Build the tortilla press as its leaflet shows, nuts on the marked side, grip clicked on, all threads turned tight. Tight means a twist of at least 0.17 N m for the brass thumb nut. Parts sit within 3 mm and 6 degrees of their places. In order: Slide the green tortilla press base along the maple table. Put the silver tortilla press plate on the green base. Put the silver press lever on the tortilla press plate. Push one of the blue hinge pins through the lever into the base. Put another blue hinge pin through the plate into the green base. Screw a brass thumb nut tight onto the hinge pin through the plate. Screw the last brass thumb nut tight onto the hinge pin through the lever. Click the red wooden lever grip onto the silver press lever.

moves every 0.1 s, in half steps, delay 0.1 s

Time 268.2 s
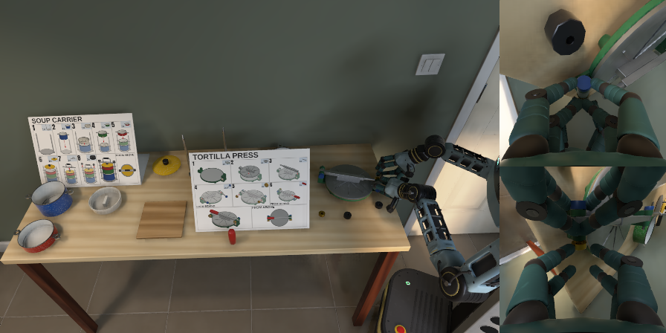C546 R630760491434574512428433518021t519482631i519518631m481518631r481482631e736729454 L625762476474563573418446519015t518517630i519486630m481495631r481504631e643732360

R486526502
R474524505
R469512507 Lt500474487i500538474
R469494507i500494499
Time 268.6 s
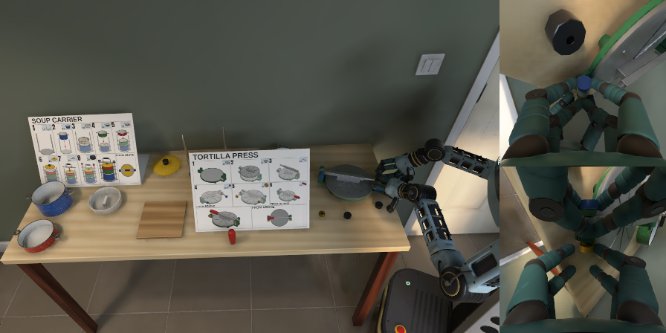C546 R629764491434574512428433518026t519482631i519523632m481518631r481482631e736729454 L625762476474563573418445519015t518517630i519486630m481495631r481504631e643732360

R484478502i500493499
R503468497i500496499
R513464496i500499500
R519468495i500501500
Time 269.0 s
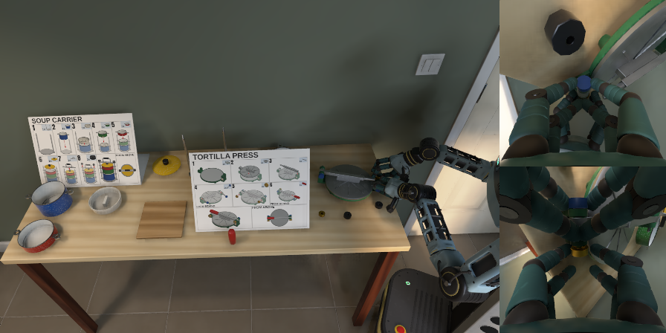C546 R626763492434574512428433518024t519478632i519518631m481518631r481482631e732730455 L625762476474563573418446519015t518517630i519486630m481495631r481504631e643732360

R529488492t500506498
R537514490t500507498
R525528493
R504528499t500501500
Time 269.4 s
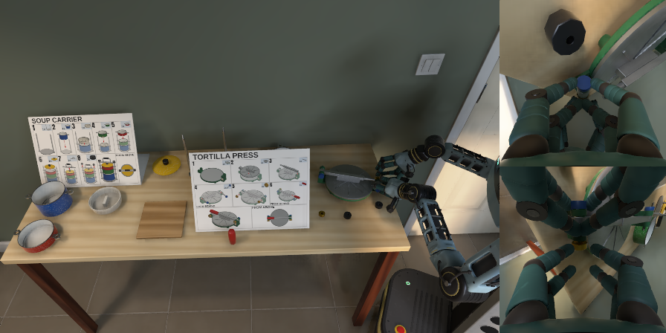C546 R630761491434574512428433518021t519482631i519518631m481518631r481482631e736729454 L625762476474563573418446519015t518517630i519486630m481495631r481504631e643732360

R484526502t500499501
R474524505
R471512506e467512501
R471494506i500494500
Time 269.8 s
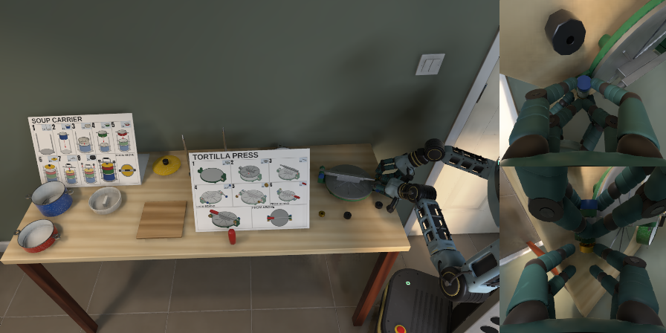C546 R629764491434574512428433518025t519482631i519523631m481518631r481482631e736729455 L625762476474563573418445519015t518517630i519486630m481495631r481504631e643732360

R484478502i500493499
R502468499i500496500
R513464496t500501499i500499500
R519468495t500504498i500501500
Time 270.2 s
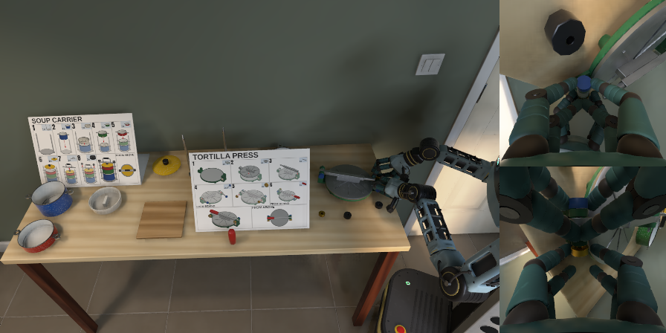C546 R626763492434574512428433518024t519478632i519518631m481518631r481482631e732730455 L625762476474563573418446519015t518517630i519486630m481495631r481504631e643732360

R529488492t500506498
R537512490t500507498
R525528493
R503528497t500501500
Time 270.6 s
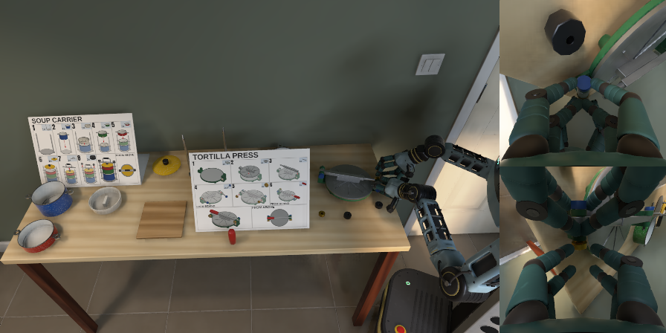C546 R630761491434574512428433518021t519482631i519518631m481518631r481482631e736728454 L625762476474563573418446519015t518517630i519486630m481495631r481504631e643732360

R484526502t500499501
R474524505t500498501
R471512506i500497500
R471494506
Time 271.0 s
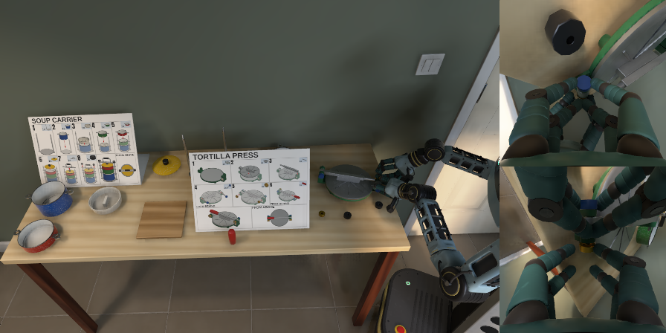C546 R629764491434574512428433518025t519482631i519523632m481518631r481482631e735729454 L625762476474563573418445519015t518517630i519486630m481495631r481504631e643732360

R484478502i500493499
R502468499i500496499
R513464496i500499500
R519468495t500505498
